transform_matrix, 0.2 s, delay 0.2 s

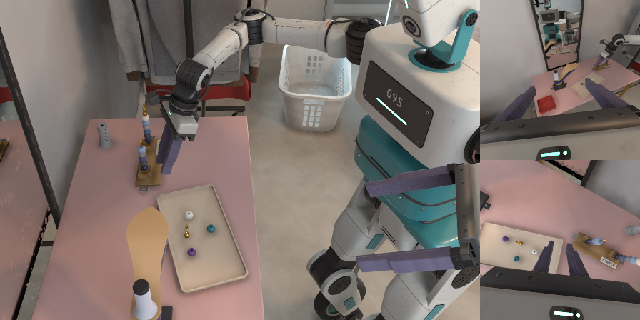R 562 -303 908, 34 -1 -94, -3 -100 0, 33. L 416 288 1227, 66 -57 -48, -63 -77 5, 128. Base. Camera 794 652 1774, -32 -68 -66, -91 41 1
right matrix: 0.940 -0.033 0.341 0.562 -0.031 -0.999 -0.013 -0.303 0.341 0.002 -0.940 0.908; gripper: 0.033
left matrix: 0.400 -0.635 0.661 0.416 -0.274 -0.771 -0.574 0.288 0.875 0.048 -0.482 1.227; gripper: 0.128
base: 0.000 0.000 0.000

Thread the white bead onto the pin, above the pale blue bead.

right matrix: 0.941 0.047 0.335 0.539 0.045 -0.999 0.015 -0.225 0.336 0.001 -0.942 0.855
left matrix: 0.399 -0.635 0.662 0.416 -0.274 -0.771 -0.575 0.288 0.875 0.048 -0.482 1.227
